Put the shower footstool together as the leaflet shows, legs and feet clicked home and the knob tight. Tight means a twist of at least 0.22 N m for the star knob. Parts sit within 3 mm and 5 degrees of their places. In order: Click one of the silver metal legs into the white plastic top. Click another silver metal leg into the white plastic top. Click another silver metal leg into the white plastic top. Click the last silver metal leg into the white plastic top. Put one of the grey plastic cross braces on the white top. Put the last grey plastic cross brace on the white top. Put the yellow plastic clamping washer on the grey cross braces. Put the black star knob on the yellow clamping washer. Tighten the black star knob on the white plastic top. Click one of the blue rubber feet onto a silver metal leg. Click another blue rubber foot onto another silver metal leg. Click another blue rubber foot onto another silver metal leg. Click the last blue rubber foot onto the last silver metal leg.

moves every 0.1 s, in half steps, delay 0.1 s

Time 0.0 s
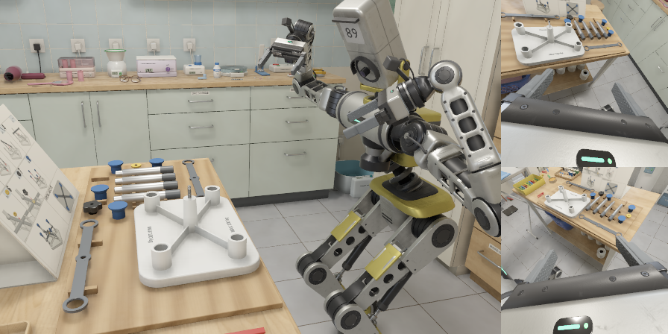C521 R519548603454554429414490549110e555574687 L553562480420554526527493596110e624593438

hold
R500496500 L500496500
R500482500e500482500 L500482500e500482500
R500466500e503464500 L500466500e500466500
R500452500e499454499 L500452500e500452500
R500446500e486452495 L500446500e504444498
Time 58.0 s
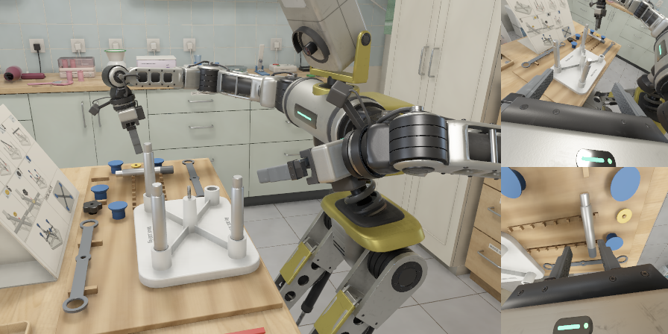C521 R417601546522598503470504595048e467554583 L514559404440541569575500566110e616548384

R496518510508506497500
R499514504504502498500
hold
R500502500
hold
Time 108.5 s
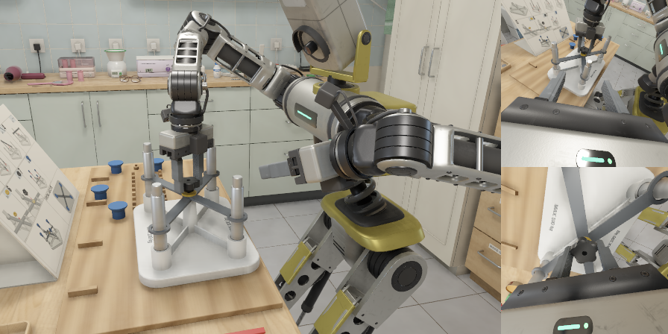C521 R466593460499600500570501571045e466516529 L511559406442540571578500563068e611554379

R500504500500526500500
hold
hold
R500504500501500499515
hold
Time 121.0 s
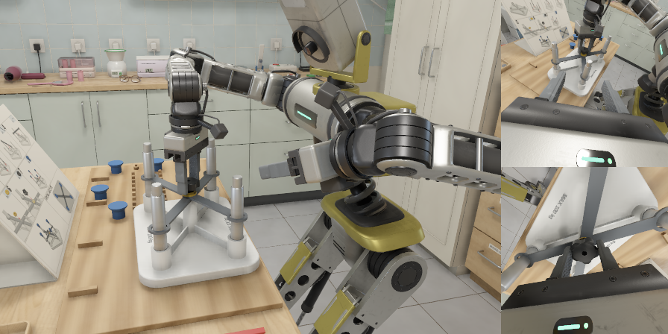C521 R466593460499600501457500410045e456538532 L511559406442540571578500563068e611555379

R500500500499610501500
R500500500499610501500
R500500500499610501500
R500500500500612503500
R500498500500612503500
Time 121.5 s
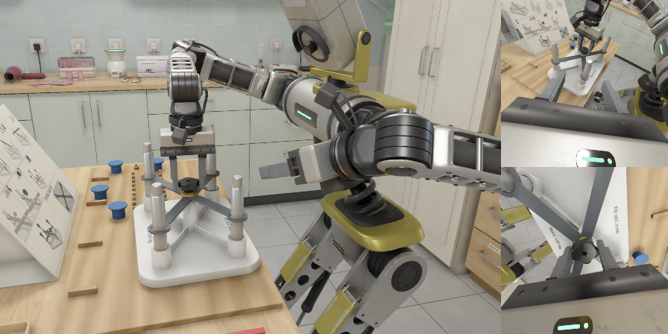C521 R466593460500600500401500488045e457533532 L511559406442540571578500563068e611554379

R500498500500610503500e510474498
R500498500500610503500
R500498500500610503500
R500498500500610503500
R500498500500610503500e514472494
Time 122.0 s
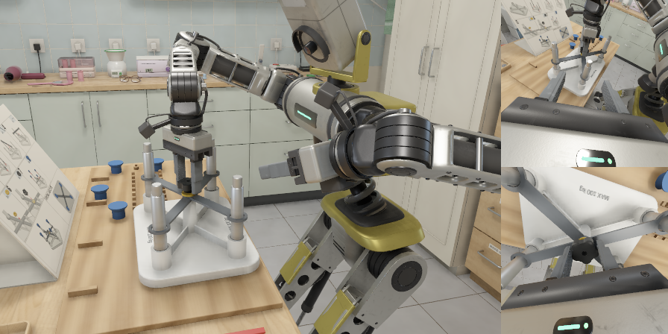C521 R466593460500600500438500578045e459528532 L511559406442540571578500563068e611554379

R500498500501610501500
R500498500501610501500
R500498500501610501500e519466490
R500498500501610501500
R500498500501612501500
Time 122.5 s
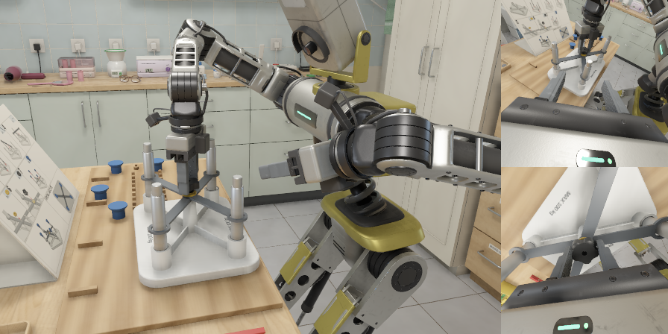C521 R466593460500600500533500594045e463521531 L511559406442540571578500563068e611555379

R500498500501612501500
R500498500501610501500
R500498500500586500500
R500498500500542500500
R500498500500512500500
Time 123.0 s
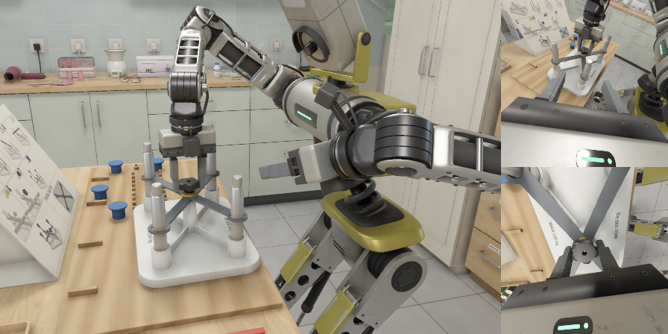C521 R466593460499600500594501534045e468514528 L511559406442540571578500563068e611555379

hold
hold
R500498500500500500515
hold
hold
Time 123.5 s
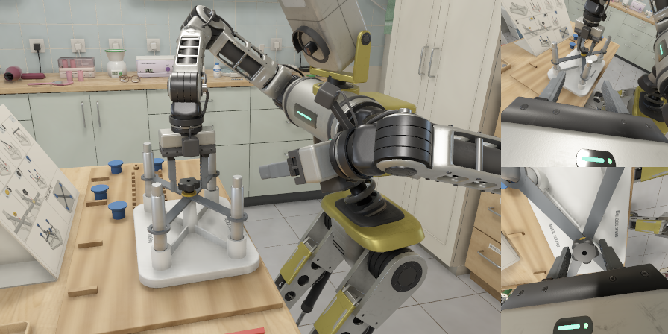C521 R466593460499600500595501532060e468513528 L511559406442540571578500563068e611555379

hold
R500500500501474499500
R500500500501432499500
R500500500500402500500
R500502500500392500500
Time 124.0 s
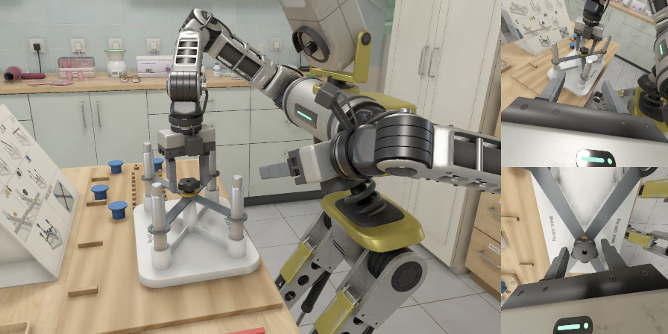C521 R466593460500600500580500560060e467515529 L511559406442540571578500563068e611555379

R500502500500390500500
R500500500500390500500
R500500500500390500500
R500500500500390500500
R500500500500390500500e490520502
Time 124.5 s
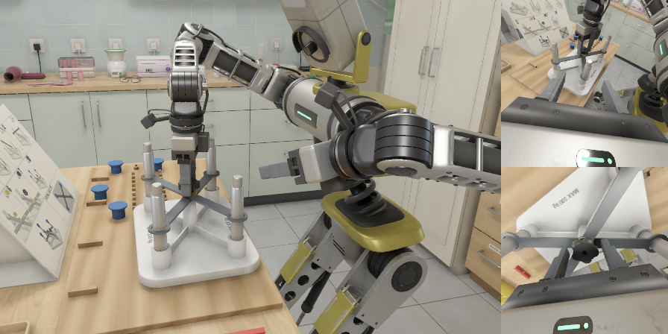C521 R466593460500600500491500600060e462523531 L511559406442540571578500563068e611555379

R500500500501390499500
R500500500500390500500
R500500500500390500500
R500500500500390500500
R500500500500390500500
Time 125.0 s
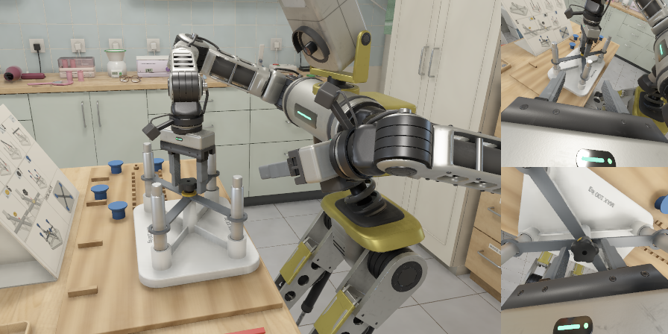C521 R466593460499600500411499545060e459529531 L511559406442540571578500563068e611555379

R500500500501390499500e494516500
R500500500501390499500
R500502500500392500500
R500500500500392500500
R500500500500390500500
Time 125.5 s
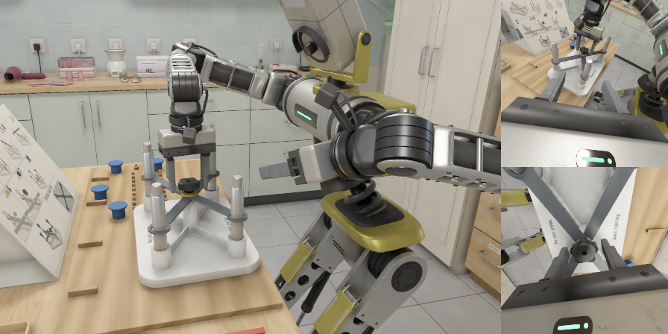C521 R466593460499600500414500449060e457535532 L511559406442540571578500563068e611555379

R501500499501390499500
R500502500501390499500e497510500
R500500500500390500500
R500500500500390500500
R500500500501390499500
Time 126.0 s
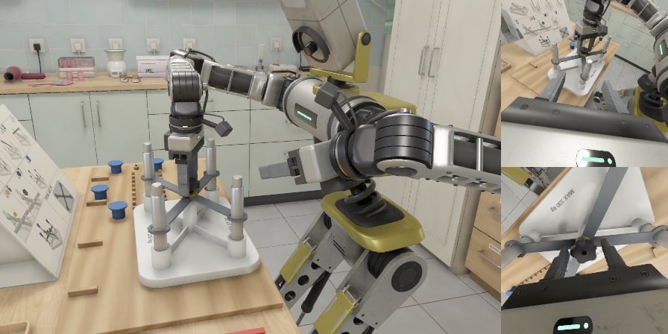C521 R466593460499600500497500400060e456538532 L511559406442540571578500563068e611555379

R500500500500390500500
R500500500500390500500
R500500500500390500500
R500500500501390499500
R500500500501414499500e500502497
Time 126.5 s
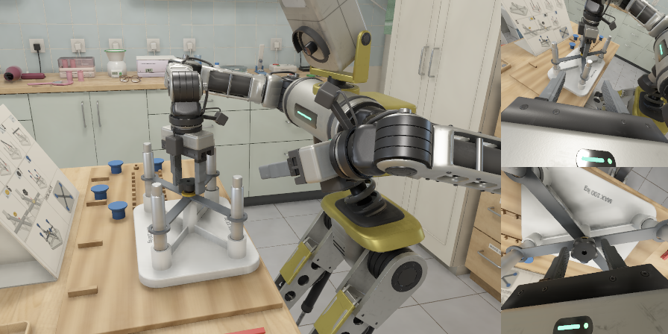C521 R466593460500600500583500445060e455543531 L511559406442540571578500563068e611555379

R500500500500458500500
hold
hold
R500500500500500500500
R500500500500500500460
R500500500500500500460
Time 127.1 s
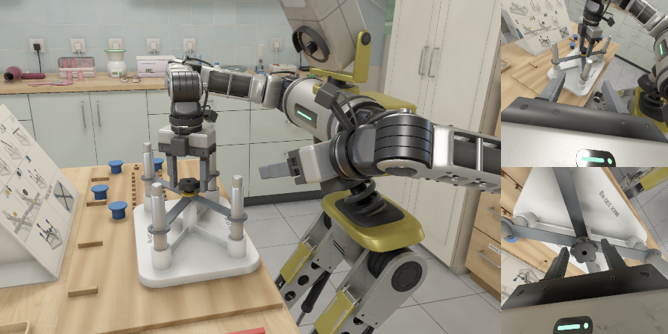C521 R466593460500600500596500471060e455544531 L511559406442540571578500563068e611555379

R500500500500500500460
R500500500500500500490
R500500500500508500490
R500500500500544500490
R500500500500584500500
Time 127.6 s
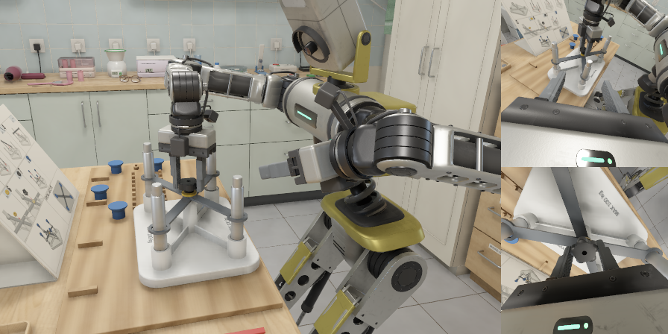C521 R466593460500600500594500465045e455543531 L511559406442540571578500563068e611555379

R500500500500606500500
R500500500499610501500
R500500500499610501500
R500500500500610500500
R500500500500610500500e504480501
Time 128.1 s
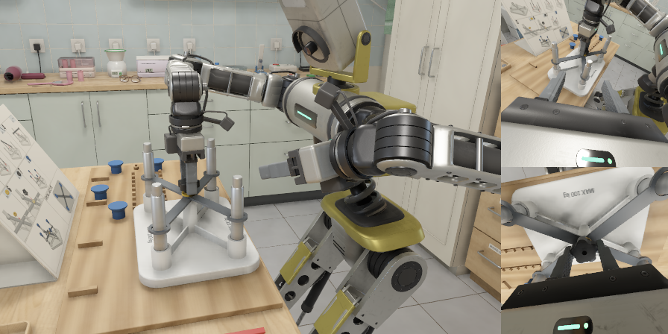C521 R466593460500600500525500403045e455541531 L511559406442540571578500563068e611555379

R500500500501610501500
R500500500500610503500
R500500500500610503500
R500500500500610500500
R500500500499610501500
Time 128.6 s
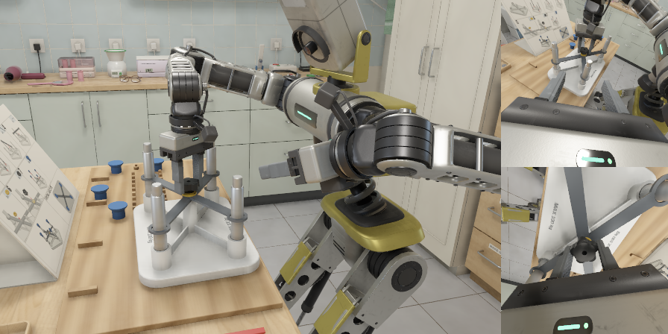C521 R466593460500600501432500427045e456537532 L511559406442540571578500563068e611554379

R500500500499610501500e508474500
R500500500499610501500
R500498500500610503500
R500498500500610503500
R500498500500610503500
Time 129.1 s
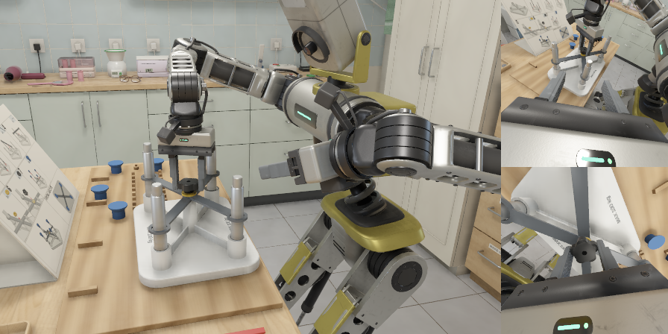C521 R466593460500600500402500519045e458532532 L511559406442540571578500563068e611555379

R500498500500610503500
R500498500500610503500
R500498500500610503500e514470494
R500498500501610501500
R500498500501610501500
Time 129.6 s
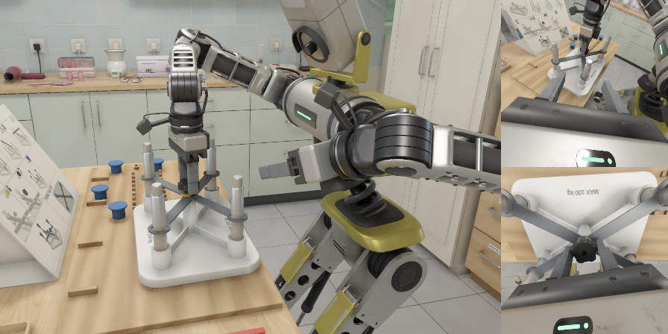C521 R466593460500600500464500593045e460526531 L511559406442540571578500563068e611555379

R500498500501610501500
R500498500501610501500
R500498500501610501500
R500498500501610501500
R500498500501610501500e523466486
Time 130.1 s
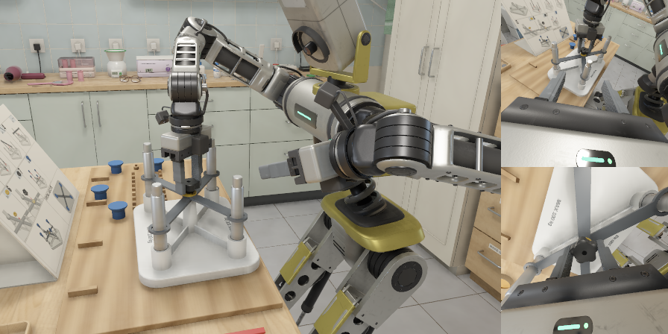C521 R466593460500600499560501580045e463520530 L511559406442540571578500563068e611555379

R500498500503602500500
R500498500503564500500
R500498500500524500500
hold
hold
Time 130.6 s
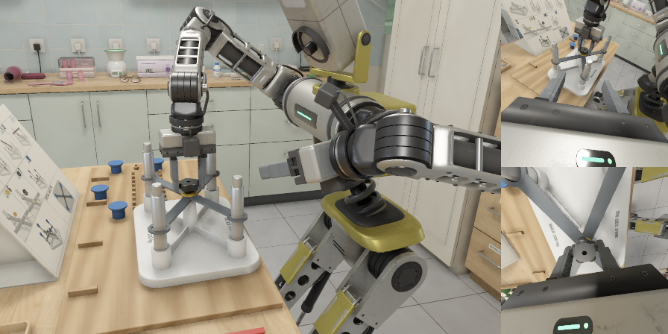C521 R466593460499600500594501533045e467514528 L511559406442540571578500563068e611555379

hold
hold
R500496500
hold
hold
R500496500500500500515
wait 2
R500500500
R500500500501476499500
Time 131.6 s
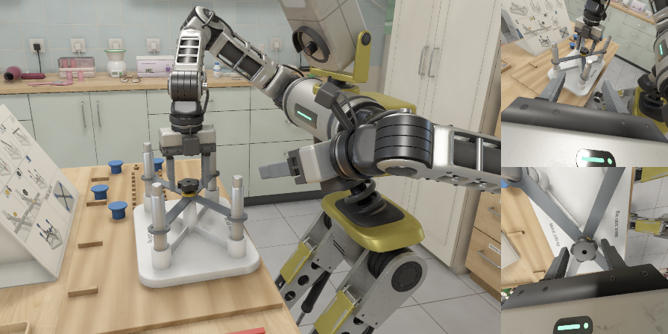C521 R466593460499600500594501533060e468514528 L511559406442540571578500563068e611555379

R500500500501434499500
R500502500500402500500
R500502500500392500500
R500500500500390500500
R500500500500390500500
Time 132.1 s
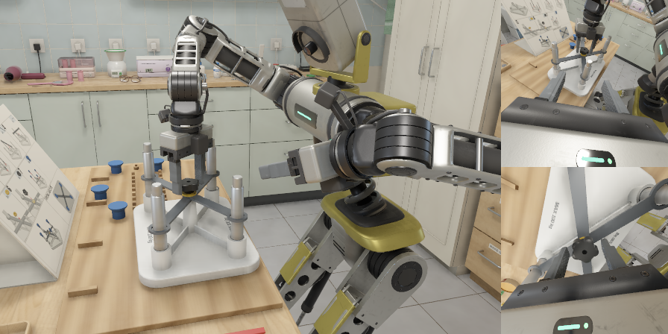C521 R466593460500600500549500587060e464519530 L511559406442540571578500563068e611555379

R500500500500390500500
R500500500501390499500e489520501
R500500500501390501500
R500502500500390500500
R500502500500390500500
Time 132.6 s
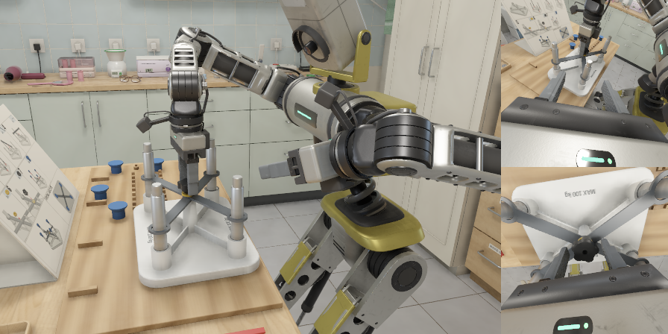C521 R466593460499600500452499588060e460525531 L511559406442540571578500563068e611554379

R500500500500390500500
R501500501501390499500
R500500500501390499500
R499500499500390500500
R500500500500390500500e496514502
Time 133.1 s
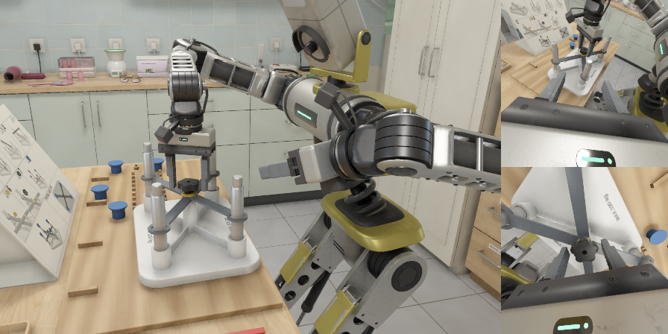C521 R466593460500600501400499506060e457532531 L511559406442540571578500563068e611554379

R500500500500390500500
R500500500501390499500
R500500500501390499500
R500500500500390500500
R500500500500390500500
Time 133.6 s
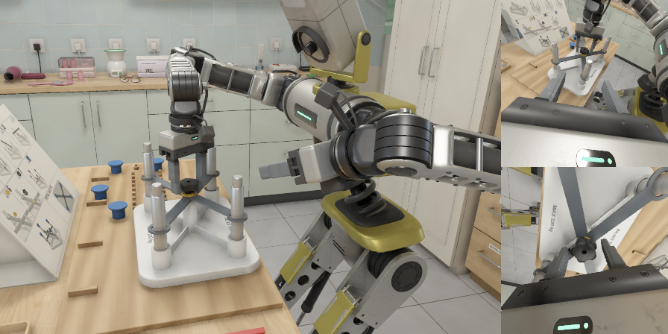C521 R466593460499600501442500419060e456537531 L511559406442540571578500563068e611555379

R500500500501390499500e497510500
R500500500501390499500
R500500500500390500500
R500502500500390500500
R500500500500392500500
